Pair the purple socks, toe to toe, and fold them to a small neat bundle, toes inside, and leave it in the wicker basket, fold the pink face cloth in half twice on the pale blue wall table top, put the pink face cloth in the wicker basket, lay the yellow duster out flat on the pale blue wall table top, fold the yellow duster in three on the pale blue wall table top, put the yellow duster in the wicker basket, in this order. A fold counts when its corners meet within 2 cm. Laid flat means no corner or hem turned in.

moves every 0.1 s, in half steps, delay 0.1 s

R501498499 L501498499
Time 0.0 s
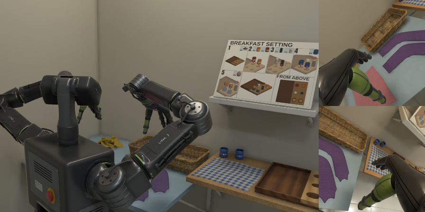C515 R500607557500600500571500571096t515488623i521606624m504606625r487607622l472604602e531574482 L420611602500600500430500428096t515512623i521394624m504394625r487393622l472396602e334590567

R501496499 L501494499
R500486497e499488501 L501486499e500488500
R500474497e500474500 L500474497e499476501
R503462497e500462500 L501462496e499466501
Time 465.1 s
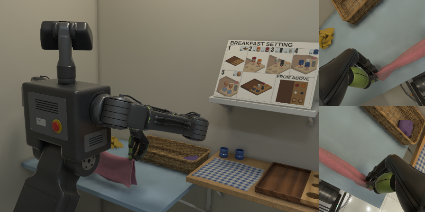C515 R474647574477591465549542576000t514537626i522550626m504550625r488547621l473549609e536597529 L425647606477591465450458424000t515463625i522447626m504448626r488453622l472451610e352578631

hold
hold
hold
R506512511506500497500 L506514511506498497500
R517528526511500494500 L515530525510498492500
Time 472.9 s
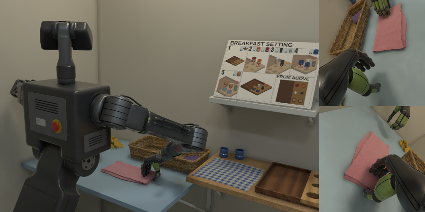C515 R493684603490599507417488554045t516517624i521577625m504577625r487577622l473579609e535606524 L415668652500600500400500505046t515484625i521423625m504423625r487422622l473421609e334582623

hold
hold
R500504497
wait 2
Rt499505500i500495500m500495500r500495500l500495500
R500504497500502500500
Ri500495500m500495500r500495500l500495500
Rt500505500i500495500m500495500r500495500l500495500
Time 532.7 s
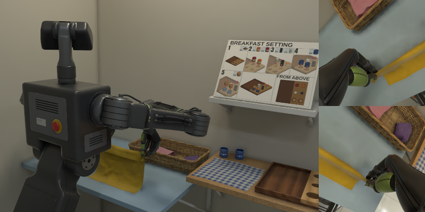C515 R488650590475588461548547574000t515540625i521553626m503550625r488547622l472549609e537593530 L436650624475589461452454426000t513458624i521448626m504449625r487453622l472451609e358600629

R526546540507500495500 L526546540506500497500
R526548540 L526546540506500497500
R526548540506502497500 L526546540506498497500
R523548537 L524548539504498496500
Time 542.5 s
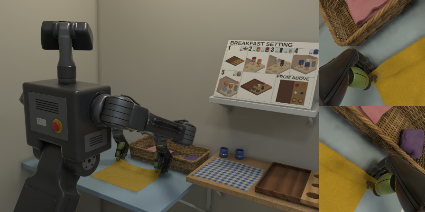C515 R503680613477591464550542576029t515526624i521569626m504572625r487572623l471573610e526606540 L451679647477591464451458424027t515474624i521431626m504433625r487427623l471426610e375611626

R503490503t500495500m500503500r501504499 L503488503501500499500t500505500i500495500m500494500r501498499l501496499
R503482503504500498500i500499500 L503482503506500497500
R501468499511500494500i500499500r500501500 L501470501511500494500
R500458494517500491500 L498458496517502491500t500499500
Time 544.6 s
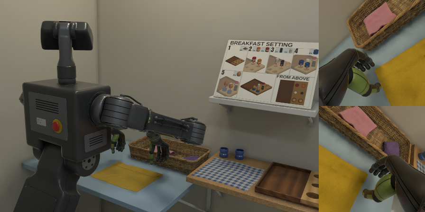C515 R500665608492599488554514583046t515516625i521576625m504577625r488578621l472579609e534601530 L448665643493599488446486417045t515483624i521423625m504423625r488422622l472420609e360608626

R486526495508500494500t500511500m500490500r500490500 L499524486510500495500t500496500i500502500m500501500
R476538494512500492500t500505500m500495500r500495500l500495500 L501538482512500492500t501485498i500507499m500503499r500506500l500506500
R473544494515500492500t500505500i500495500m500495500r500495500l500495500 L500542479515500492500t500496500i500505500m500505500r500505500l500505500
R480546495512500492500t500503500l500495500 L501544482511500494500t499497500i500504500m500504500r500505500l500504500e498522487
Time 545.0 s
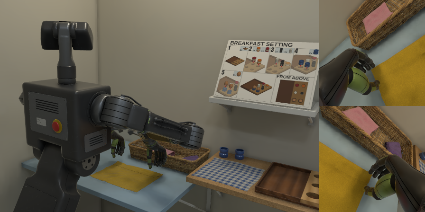C515 R497672608496600495554506584032t515524625i521571625m504570625r488570621l472574609e532605530 L448671640497600495446494416032t516474624i521428625m504426625r488429622l472427609e359612624

R490542496507500495500t500501500i500501500m500499500 L499540489506500497500t499501501i500503501m500504501l500503500
R497534497t500506498i500498499m500498499 L500532497t500498500i500502500m500501500
R500524497t500501500i500498500m500499500 L500524497t501485496i500508498m500504499
R500512497 L500512497501500499500t500496499i500503499m500502499
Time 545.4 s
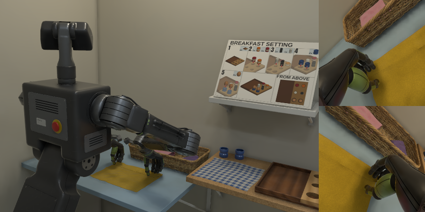C515 R495681608499600499554501584025t515528624i521569625m504567625r488567621l472569609e529612530 L448680639499600499445499416026t515473624i521433625m504431625r488433622l472430609e358616621

Lt501491498i500506499m500503499
Lt499508502i500497501m500500501
hold
hold
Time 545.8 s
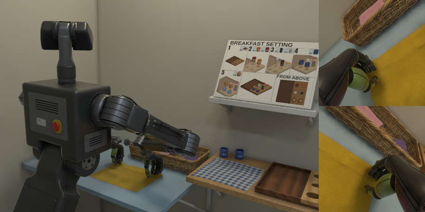C515 R494682608499600499554501584025t515527625i521567625m504567625r488567621l472569609e529613530 L448681638500600500445499416018t515468623i521436625m504433625r488433622l472430609e358617620

hold
R500498500
R500496500
R500496500
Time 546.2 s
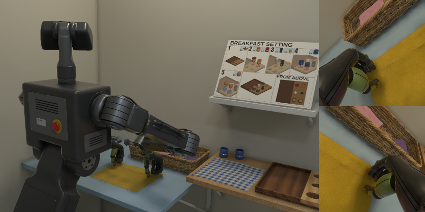C515 R495682608499600499554501584025t515527625i521567625m504567625r488567621l472569609e529613530 L448681638499600500445499416024t515473624i521434625m504433625r488433622l472430609e358617620

hold
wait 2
R500500497 L501500499
R500504497 L501502499
R498508496 L501504499
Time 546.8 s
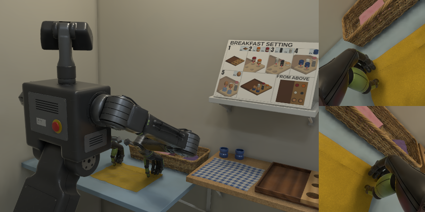C515 R495682608499600499554501584025t515527625i521567625m504567625r488567621l472569609e529613530 L448681639499600500445499416024t515473624i521434625m504433625r488433622l472430609e358617620

R498506496 L500506497500498500500
R500504497 L500504497
R500504500 L500502500500500500500
L500502500
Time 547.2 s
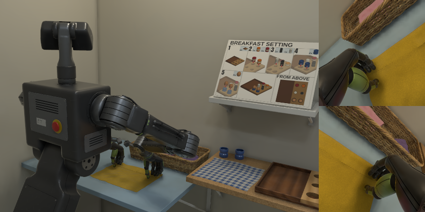C515 R494684608499600499554501584025t515527625i521567625m504567625r488567621l472569609e528614530 L449683639499600499446499416024t515473624i521434625m504433625r488433622l472430609e359618620

R500502497 L500502497
R500502497 L500502497
R500504497 L499502499
R500504497 L499504499
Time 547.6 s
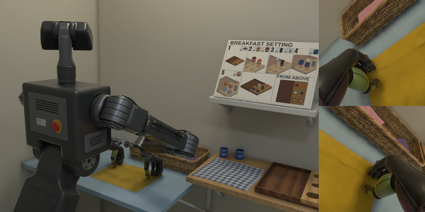C515 R494684608500600499554501584025t515527625i521567625m504566625r488567621l472569609e528614530 L449683639500600499446499416024t515473624i521434625m504433625r488433622l472430609e359618620

Li500499500
Rm500501500
hold
Li500498501
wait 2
R500502497501500499500 L498504496500500500500
R498504496503500497500 L498502496501500499500
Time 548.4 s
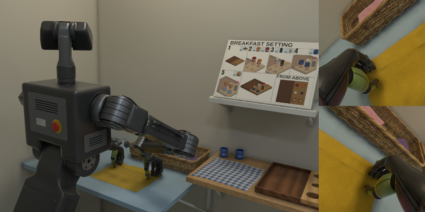C515 R494684608500600500554500584024t515527625i521566625m504566625r488567621l472569609e528614530 L449683639500600500446500416024t515473624i521434625m504434625r488433622l472430609e359618620

Ri500501501m499501501 L498502496503500500500i500497501
hold
Rt500499500 L499504499500500500500
hold
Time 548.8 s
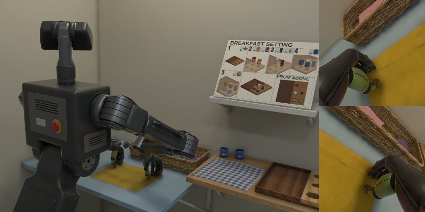C515 R494684608501600501554498584024t515527625i521566626m503567625r488567621l472569609e528615529 L449683639501600502446502416024t515473624i521434626m504433625r488433622l472430609e358618619

R501504496m500501501
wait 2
R500504497500500500500t500499499m501501500 Li501497500
R501502496503500500500 L497502497503500500500m499499500
Ri501502499m501502500
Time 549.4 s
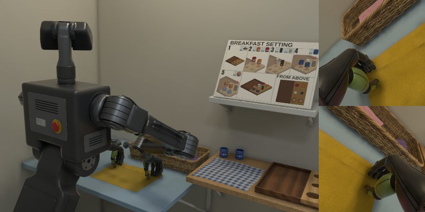C515 R494684608501600502554498584025t515527624i521566626m504567625r488567621l472569609e528615529 L449684639501600502446502416025t515473624i521433625m504434625r488433622l472430609e358618619

R500502497501500499500 L500504497m500499501
Rt500499500i500499499m500501500r500496500l500496500 Lm500499501
R500502497t500503500i499495500m500499500r500493500l500493500
Rt501509498i499492499m500497499 Lt501501501i500499501
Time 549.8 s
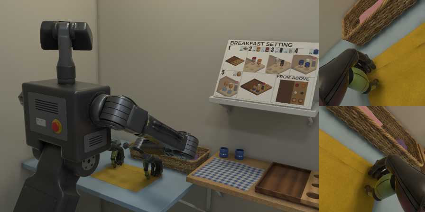C515 R494685608502600503554496584025t515527623i521566625m505567625r488564621l472566609e528615529 L449684639502600503446503416025t514473624i522432625m504433625r488433622l472430609e358619619

Rt502516496i499490498m500495499
Rt501512497i500493498 L497504497
Rt500504500i500497500r500499500l500499500 L497504497i499499500
Rt499496502i500501501r500498500l500498500 Lm501499500
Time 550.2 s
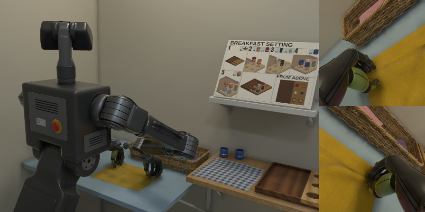C515 R494685608502600503554496584005t516540620i521557623m505562624r488560621l472562609e528615529 L449683639502600503446503416025t515473625i521433626m504433626r488433622l472430609e358619619

Rt499494502r500497500l500497500 Lt501501500
R500500500t500494502i500503501m499501501r500499500l500499500 L499504499t502510500i500491500m501490500r500491500l500492500
R501500501t500489502i501510502m499507502r500508501l500508501 L500504500t502520499i500481499m500481499r500485500l500485500
R503500503t500481502i501520502m500516502r500517501l499516501 L501502501t502523499i500479499m500480499r500486500
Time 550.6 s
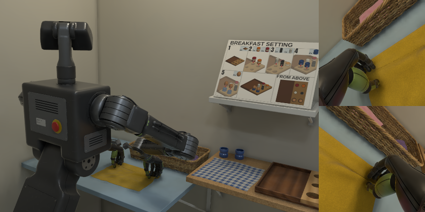C515 R494685608502600503554496584011t516535623i520558624m504562624r488558621l472560609e528615529 L449683639502600503446503416032t515475624i521429626m505428625r488428622l472426609e358619619

R504500504t499478502i500522501m500519501r500521500l500520500 L502502504t501520499i500484498m500484499
R504502504t499480501i500519500m500516500l501515499 L502502504t500513499i500498500
R503502503t500483500i500511499m500511499r500509499l501510499 L503502503t499498500i500504500m500499500r500501500l500501500
R503504500t500487500i500503500m500503500 L503502503t499481500i500511501m500507501
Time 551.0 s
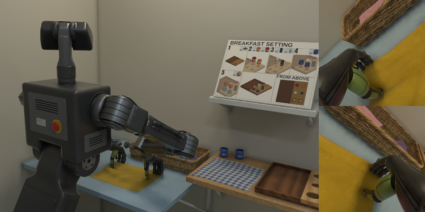C515 R495684609502600503554497584052t515515624i521583626m504582625r488580622l472582610e527615529 L450684640501600502446503416072t517497623i521412625m505409624r488417622l472416609e359619619

R503504503t500491499i500499500m500499500 L502502504t501466497i500515500m500512500
R503502503i500498500 L502502504t502461493i500517499m500512499
R503502503t500503500m500501500r500497500l500496500 L502502504t502474494i500514498m500511499r500505500l500505500
R503502503t501512500i500497500m500499500 L503500503t500492499m500509500r500510500l500510500
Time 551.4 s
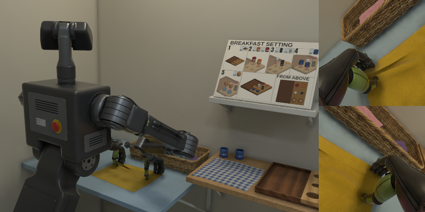C515 R496684610502600503554497584062t515506624i521583625m504583625r488582621l472585609e527615530 L450684641501600502446503416021t517462620i521429624m505422624r488419622l472417609e360619620

Rt501520500i500494500m500498500 L501500501t499505503i500503500r500511500l500511500
R503502500t501521499i500493500m500497500 L503500500t498509504i500500501m500504501r500509500l500509500
Rt501513499m500496500r500497500l500498500 Lt499508503i500499501r500507500l501506500
R501500499t500505500i500496500m500495500r500494500l500495500 L500502497t499507502l501504500
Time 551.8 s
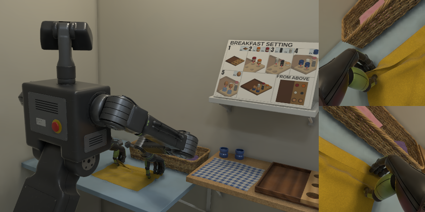C515 R496685611502600503554497584037t516526623i521576625m504580625r488579621l472580609e527615530 L451684642502600503446503416016t516463621i521434624m505430625r488432622l472430609e360619620

Rm500495500r500493500l500493500 Lt499506502i500499501m500501500r500503500l500503500
Rt500498501r500494500l500494500 Lt499507502r500502500
Ri500499500m500497500r500495500l500496500
Rt499498500i500499500l500497500 L497504497l500501500
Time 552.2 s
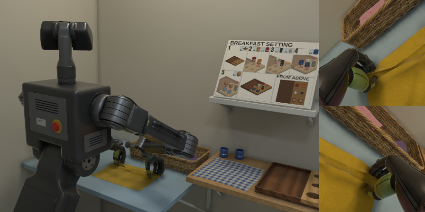C515 R496684611502600503554497584033t516526624i521574625m504576625r488572621l472574609e527615530 L451684642502600503446503416018t516465622i521433625m505431625r488435622l472433609e360619620

Rr500498500 Lt500506502i500499500r500501500
Rm500499500r500498500l500498500
Rt500498501
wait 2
R501500501t500501500i500498500m500499500 L499504499t500503501i500501500m499501500
R504498504t501512497i500492499m500496499l500499500 L500502503t501493498i500506498m500504499
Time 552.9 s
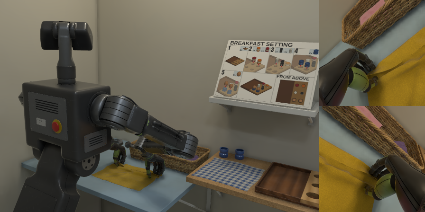C515 R496684611502600503554497584032t516526624i521573625m504574625r488568621l472570609e527615530 L451684642502600503446503416020t516466623i521432625m505431625r488436622l472434609e360619620

R503498506t502524492i500486497m500492498r500499500 L502502504t502481493i500512496m500507498
R505498507t503531487i499483495m500490497r500498500l501498500 L503502506t503473488i500516495m500509498l500501500
R503498506t502523490i499486496m500491498r500497500l501497500 L503500503t502479490m500507498r500501500l500502500
R504496504t501513495m500494499r500496500l500496500 L501498501t502483492i499511497m500505499r500502500l500503500
